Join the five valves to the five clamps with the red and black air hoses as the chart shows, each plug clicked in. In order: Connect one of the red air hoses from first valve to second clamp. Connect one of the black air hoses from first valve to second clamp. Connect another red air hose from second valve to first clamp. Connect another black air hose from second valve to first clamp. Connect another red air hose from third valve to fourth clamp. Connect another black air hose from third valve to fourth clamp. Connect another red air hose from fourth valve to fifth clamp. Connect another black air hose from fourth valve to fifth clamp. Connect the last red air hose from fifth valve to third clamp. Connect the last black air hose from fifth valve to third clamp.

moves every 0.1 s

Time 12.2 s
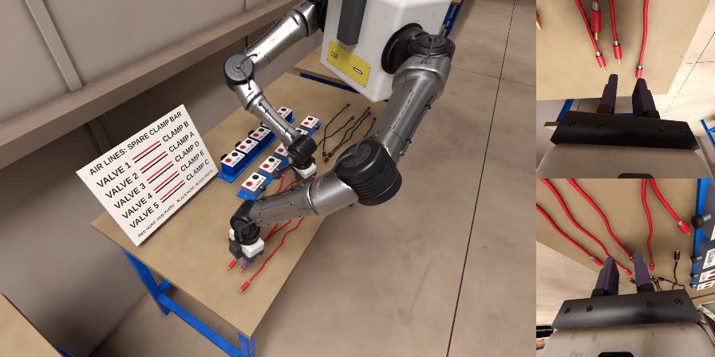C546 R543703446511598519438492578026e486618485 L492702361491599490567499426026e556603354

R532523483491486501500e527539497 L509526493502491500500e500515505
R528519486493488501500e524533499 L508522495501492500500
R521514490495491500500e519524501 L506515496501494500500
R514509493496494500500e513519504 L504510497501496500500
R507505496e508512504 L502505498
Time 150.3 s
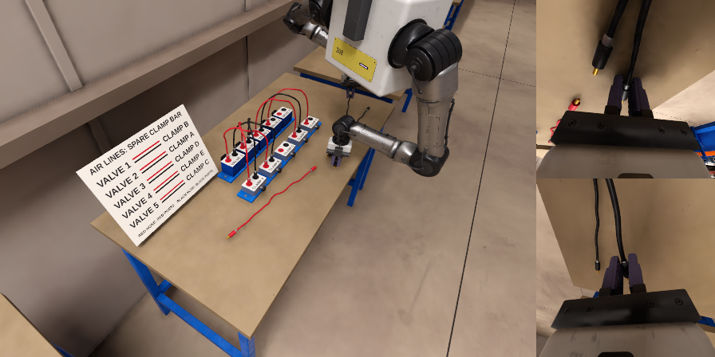C546 R614698590511598482405515526012e542618630 L582720489497599490596500471013e646669441

hold
R500500500500500502500 L500500500
R500500500501500506500 L500497500
R500499500502500509500 L500494500e499501498
R500499500503500510500 L500492500
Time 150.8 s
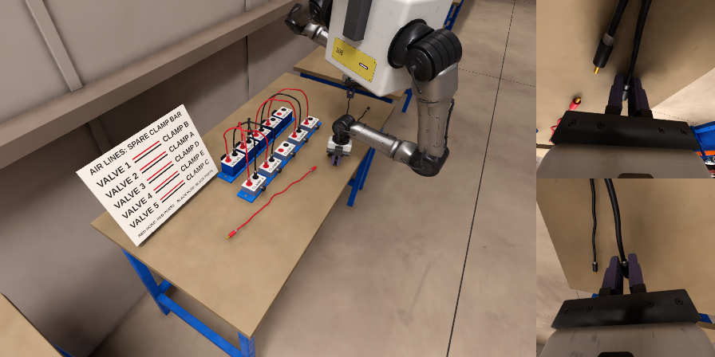C546 R614698591504598483404508526012e544619630 L582719489497599490596500471012e646669441

R495500500501499508500 L501491499502499500500
R488501499498496503500 L502490499505497501500
R479501498495493498500 L504489497509494502500
R473501497493492496500 L505487496512493503500
R469500496492491495500 L507485496513492503500
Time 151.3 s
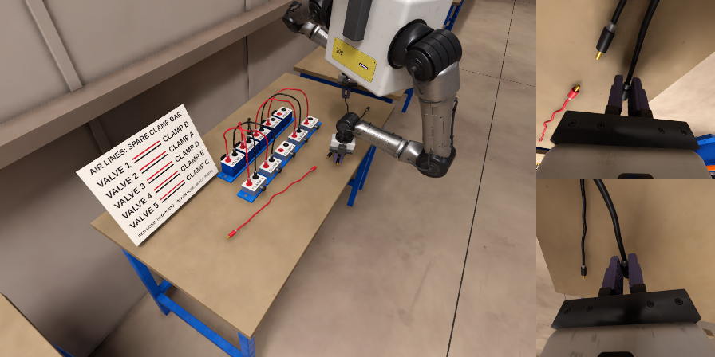C546 R606698590501598478402505517012e539616630 L584713488495600502598505479012e652667438

R467499495492489495500 L508483496514491503500
R464499495491487495500 L509482497515490503500e522487482
R463501494491487496500 L510483497516489503500
R462502493491487496500 L509485499516489502500
R460503492492486497500 L509486501515490502500
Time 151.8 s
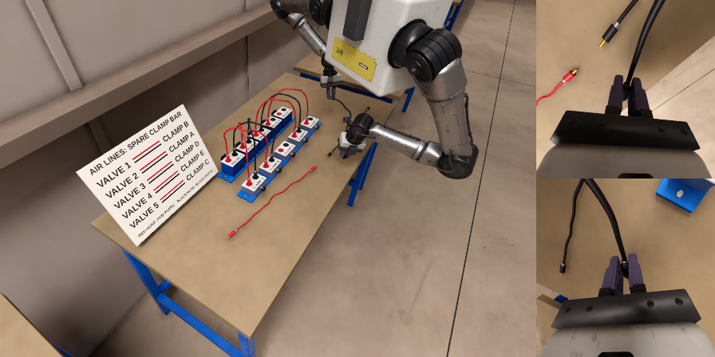C546 R587699587516592465401515493012e525601630 L589704486487595527599513500012e663660430

R459503493492486497500 L508487505515490503500
R460504492492486497500 L507490507515489503500
R460503493492486496500 L505493511515489502500
R460500493493486496500 L502495515516490502500
R462498494493487495500 L499498519515490503500
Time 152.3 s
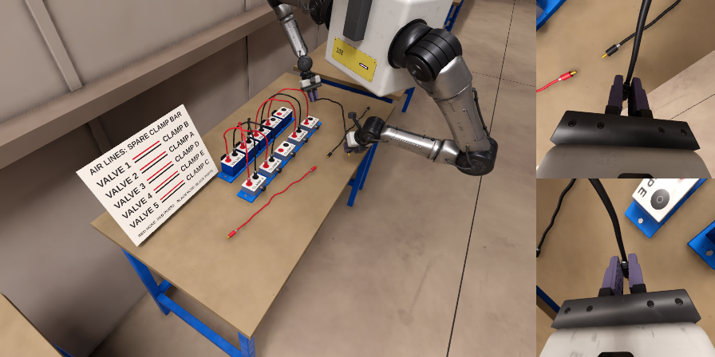C546 R565700583532586459408518465012e519590629 L591699491476584549596514523012e673653427

R464495492492487494500 L497500523515489504500e507495507
R466492492491488493500 L494500528515489504500e504499511
R466488491490489493500 L492501532515490505500
R469485489489489492500 L490501534515490505500
R471483489488490491500 L488500537515490505500
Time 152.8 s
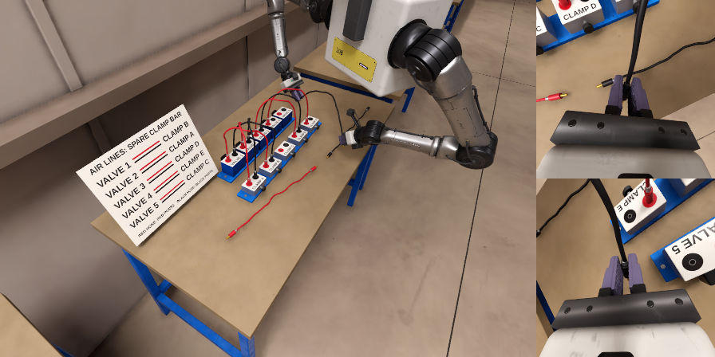C546 R547695578551573455421521443012e516585628 L588700506459565564589512545012e675652434

R472482488487490491500 L486497540514490506500
R472481487486491492500 L484495543514490507500
R473482485485492492500 L483493543514489507500
R473484482484493492500 L481491544513490508500
R473487478484493492500 L479489544512490508500
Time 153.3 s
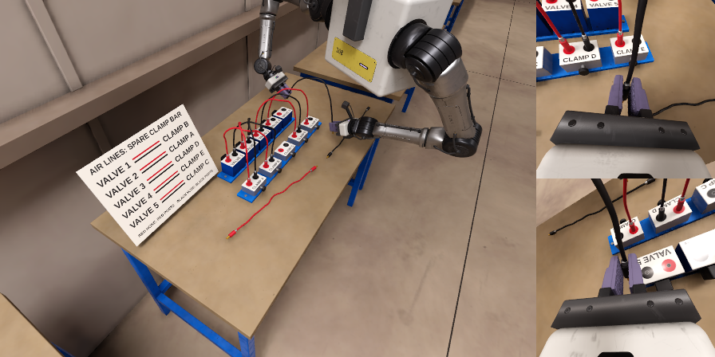C546 R532685571569551448434514426012e515588627 L579697529439542568577509563012e671655451

R473491475484494492500 L477489543512490508500
R473496471484495492500 L477490542512490508500
R474501467485496492500 L476493541511490508500
R478505466486496491500 L476497538510491507500
R484509468489496491500e487540477 L478502532508492505500
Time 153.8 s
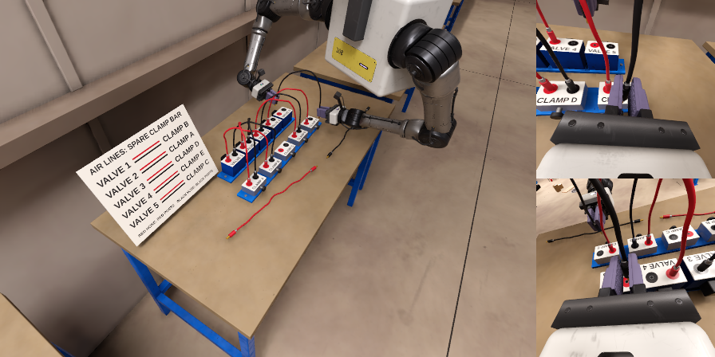C546 R518684555580524445443502418012e510607620 L566693551423518561563504578012e657660468

R491510473492497492500 L482505524506493503500e475504524
R497510480495498493500 L487506518505494502500
R501510489497499495500 L492506511503496501500
R501509496 L497508504
R500507499 L499508500500500500500
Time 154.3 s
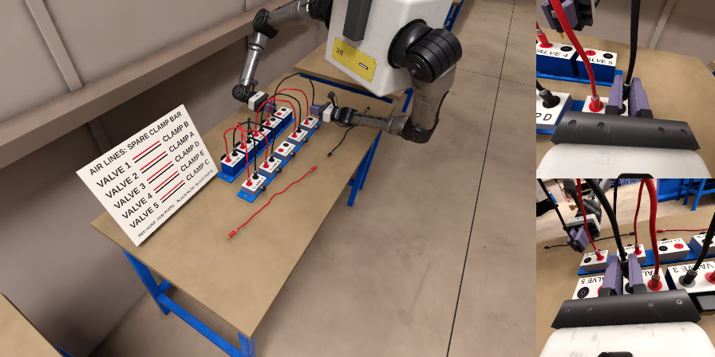C546 R516689546583510446445500416012e507620612 L560696559417511555555500584012e648661476

R500504500 L500504500
hold
R500501501
hold
R500500500
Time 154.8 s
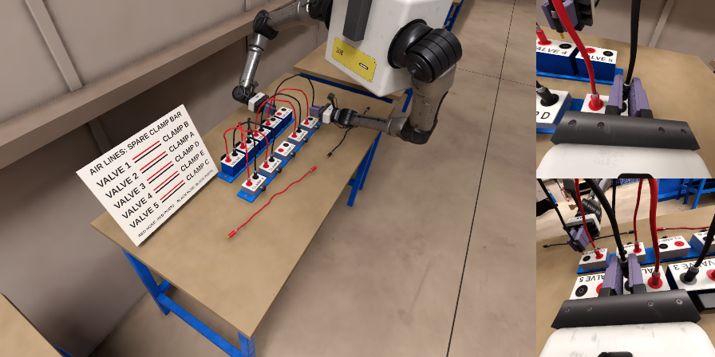C546 R516690546583511446445500416012e507621612 L560697559417511555555500583012e647662476

hold
hold
R500507500500500499500 L500506500501500501500
R499513500499500498500 L499511500
R499512499 L499510499
R500506500 L500505500
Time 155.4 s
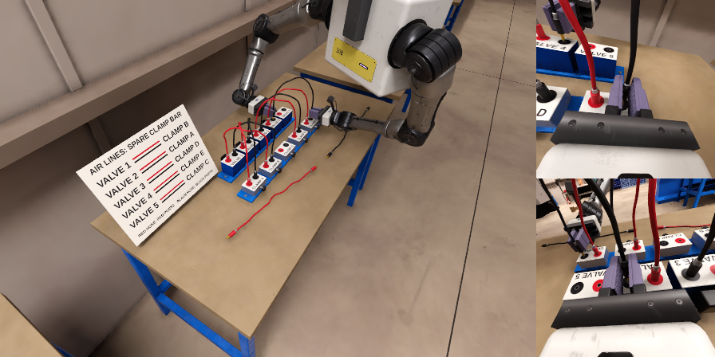C546 R516694546583508446445500416012e507624610 L560700559417509555555500583012e644663475

R500503501 L500503501
R500503501 L500503501
R500503499
R500502499 L500502499
R500504500 L500504500
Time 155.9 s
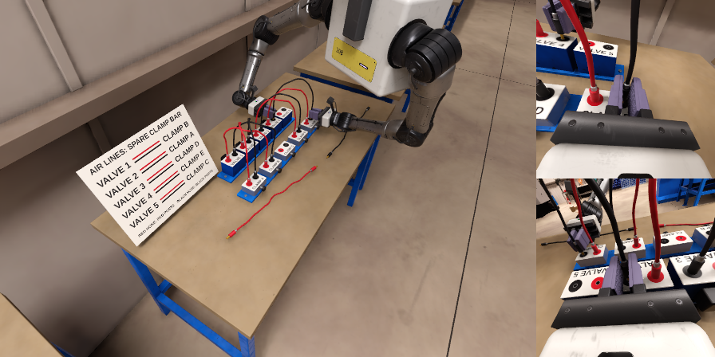C546 R516695546584509446446500416012e507625609 L560702559417509555555500583012e643664474

R500505500 L500506500
hold
L500503500
hold
hold
R501503500501500501500 L501504500
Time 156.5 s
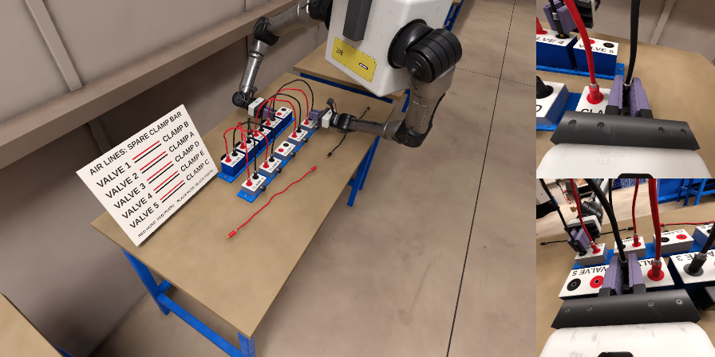C546 R516696546584508446446500416012e507626608 L560703559417509555555500583012e642664474

R501506500 L501506500
R501508501 L502508500499501499500
R501509501 L502510500
R501510501501500502500 L502512499
R501508501502500502500 L503512499499501498500
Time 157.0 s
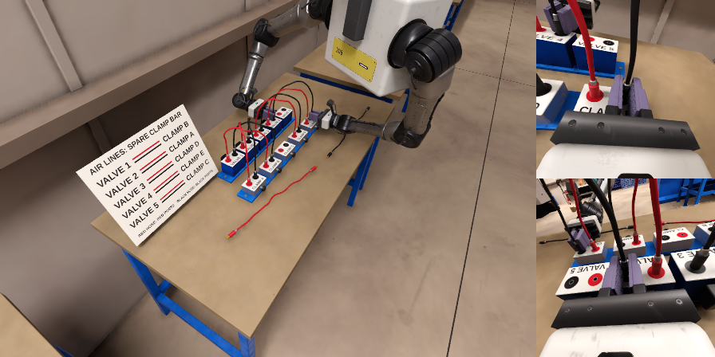C546 R516698546584508446446500416012e507628607 L560705559417508555555500583012e641665474

hold
hold
R501504500501500502500 L501504500499500499500
R501500500501500501500 L500501500
L500500500500500500500
hold
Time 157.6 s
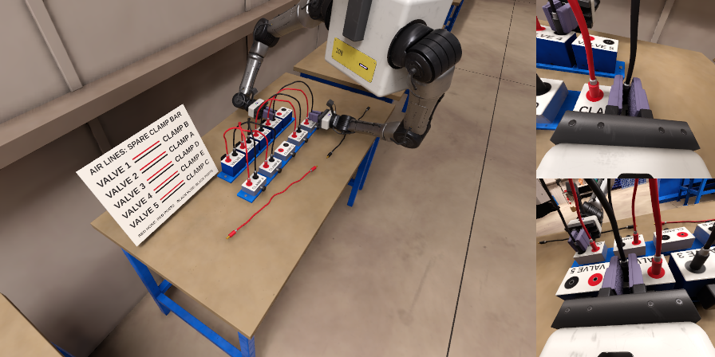C546 R516698546584508446446500416012e507627608 L560705559417509555555500583012e641665474

R500499500
hold
R500500500500500500514 L500500500500500500514
hold
hold
hold
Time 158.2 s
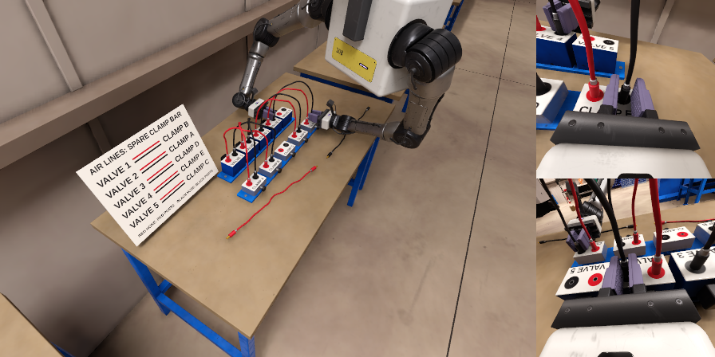C546 R516698546584509446446500416016e507627608 L560705559417509555555500583026e641665474

hold
R500500500
R499500501 L501500499
R494499504 L506499496
R489497507 L511497493
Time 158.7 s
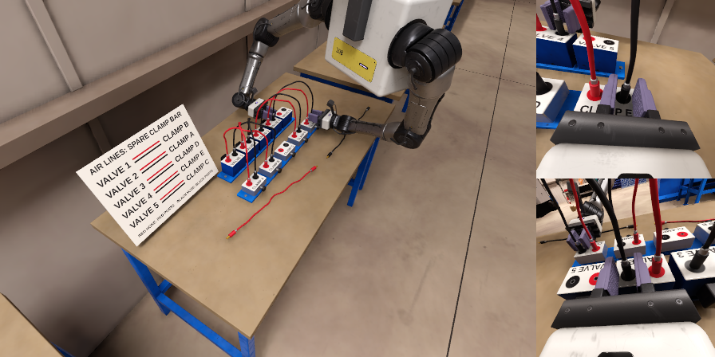C546 R515698547584509446446500416026e507627608 L561704559417509555555500583026e642665473

R490492509503500503500 L510498492499502499500
R495487510507500505500 L506498491498504498500
R498483515511500507500 L502497489498506497500
R502480519513501508500 L501496487497507496500
R507476523515502509500 L500495483497508496500
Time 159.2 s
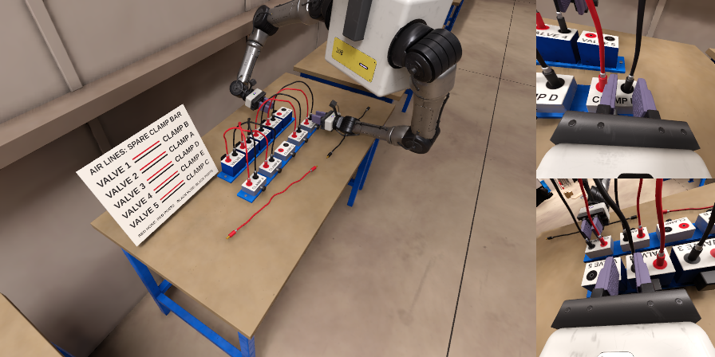C546 R512690554582525448445507417026e507614615 L564703553422514561562500579026e647665466

R513473528517503509500 L498493481497508496500
R519472532517504508500 L495492478496509497500
R524472533517505506500 L492491477495509497500
R528471534517506505500 L489491474494509497500
R530471533516507505500 L487490473494509498500
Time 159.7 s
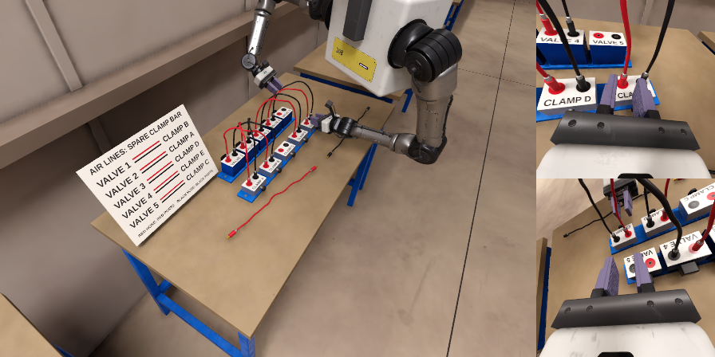C546 R523675570573551454437524426026e515583627 L561698541434525571574502567026e649667453

R533472533515508505500 L484491472494509498500e485509470
R535473532515509504500e522441502 L483492471493509498500e481509469
R537475531515511503500 L481492469492509498500e478508470
R538476529514512503500 L480492468492508497500e475507471
R538480525514513503500 L478494467491508497500
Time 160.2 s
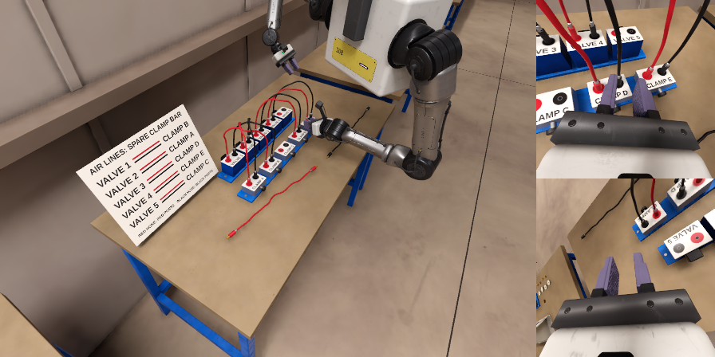C546 R542661587560569459422536448026e526552628 L552694525448537577584506554026e639672438

R538484522513514502500 L477495466490508497500
R539490517512515501500 L478496465490508497500
R541497512511515500500 L478497465489509497500
R543505504510516498500 L478499463488509497500
R545513497508517496500 L477500461488509496500e461495465
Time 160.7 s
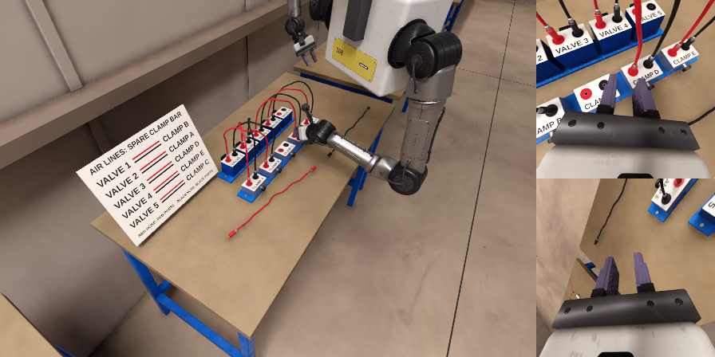C546 R564658595547578460412543480026e533541626 L540692507463555575592511538026e622673422

R546519489507516493500 L479502460488510496500e460492464
R546523484506515490500 L479504459487510496500e462490467
R543524478505513487500 L479505460487509496500e466488471
R540523474505511486500 L481505461488509497500e469487473
R534521470505510485500 L482506462488509498500e473486475
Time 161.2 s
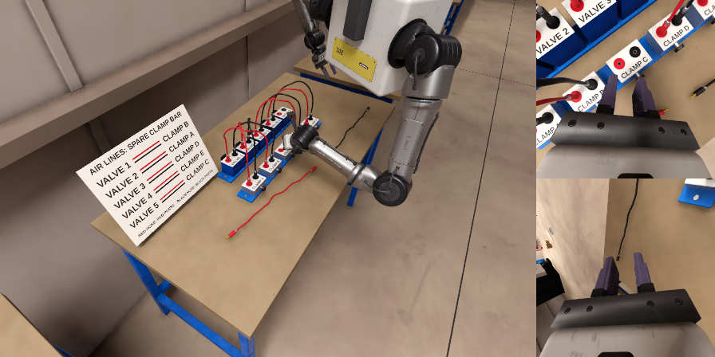C546 R587669585550574456420560509026e527567632 L529694485479573565598510519026e603667405

R530519467505510484500 L482506462489509498500
R526517463505509483500 L481506462489509499500
R522517458505509484500 L481506462489508500500
R517516451505509485500e487567481 L481505462490508500500
R511515447505509487500e490563477 L482504464491508500500
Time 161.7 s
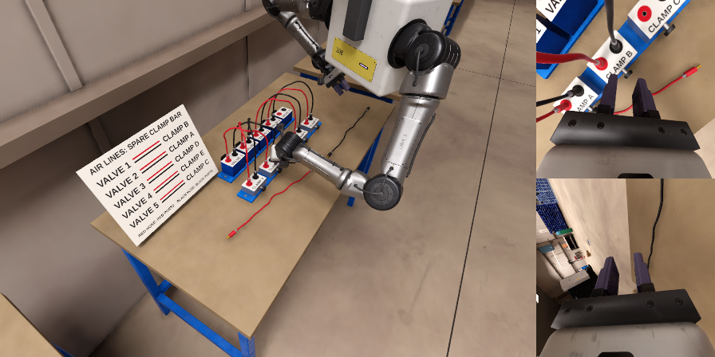C546 R600679564562562452444578528026e517603626 L520697465490585552599511501026e591660394

R503513446505508489500e488557472 L482504466491508500500
R497511446504506492500e486550468 L482503468491507501500
R491509446504505495500 L482502470492506501500
R486507446503504496500 L484502471493506501500
R482504446503503498500 L484502472493506502500
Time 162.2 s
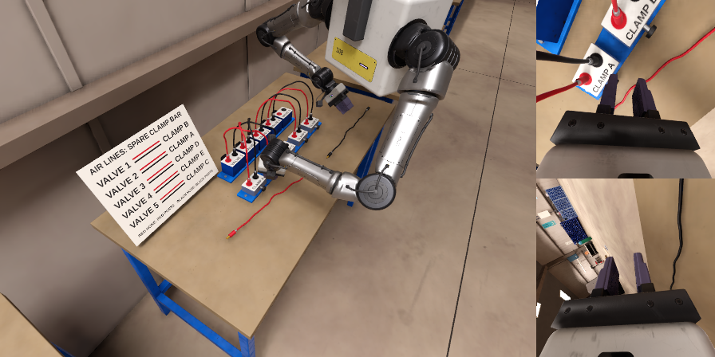C546 R598684535565556449459582540026e510629608 L510698448495592540598511487026e583653388

R479503447503502500500 L483502472493506502500
R477501449503500501500 L482501473493506502500
R475499450504499503500 L482501473493506502500
R473497451505499505500 L481501471492506502500
R472496452506498507500 L480501468492506502500
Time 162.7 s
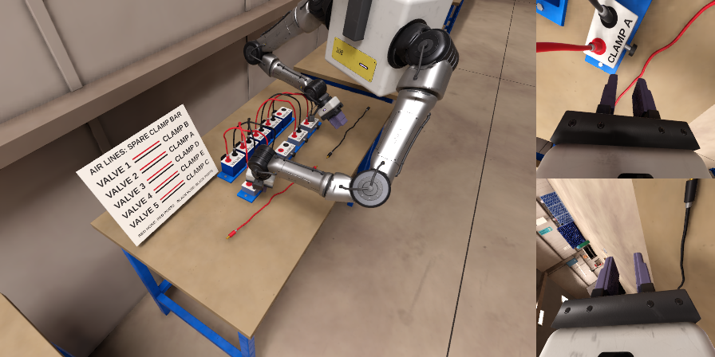C546 R586685508563562454457578546026e496639582 L501699433495596528596512474026e576647385

R470498454509497509500 L479501467491507502500
R469501456511496512500e473492435 L478502465491508502500e484485495
R472506463512497513500e480491440 L479503467491508503500e484486496
R475512470513498514500 L481504470491508503500
R477517477513499514500 L484506474491508502500
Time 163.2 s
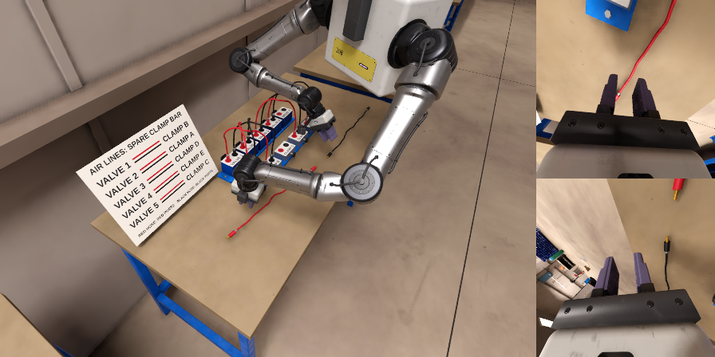C546 R571687487550582471440557556026e483636549 L490701416494599513591511459026e569641383

R478520480514501514500 L485506476492508502500
R480523484514502514500 L486507479493507501500
R482525486514502514500 L488509480492507501500
R483526490513502514500 L490510483493508501500
R484526492512503513500 L492511486493508500500
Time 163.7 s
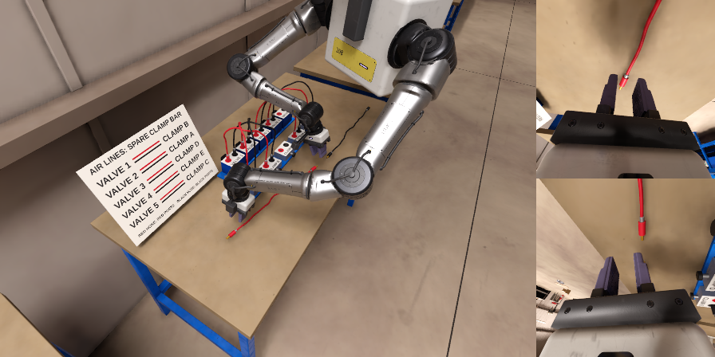C546 R560699478526596493431524568026e484634529 L483705404493600500583506445026e563638385

R487524494510503512500 L494511488494507500500
R490520496508503511500 L495509491495506500500
R493515498506502509500 L497507493496505500500
R495510499504501506500 L499505496497503500500
R497506500503501503500 L500504499
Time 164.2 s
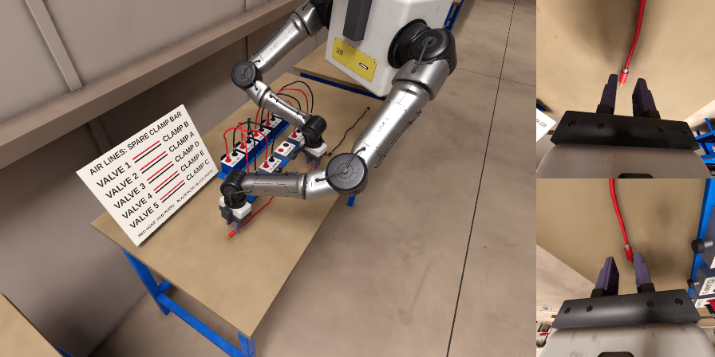C546 R555709476509599506432502573026e488637520 L481709400493599492577500437026e560637388

L500502500500501500500
R500501500500500501500
hold
R500500500
hold
hold
